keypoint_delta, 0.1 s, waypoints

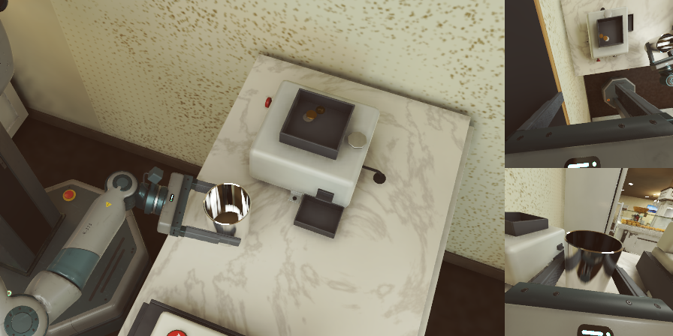R -28 1155 541, 97 21 -16, -16 -3 -99, 95. L 16 762 998, 0 100 0, -36 0 -93, 128. Camera 1282, 0 86 50, 100 0 0

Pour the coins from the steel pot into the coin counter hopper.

R495549495499499490501505510 L500500500501501501501500501
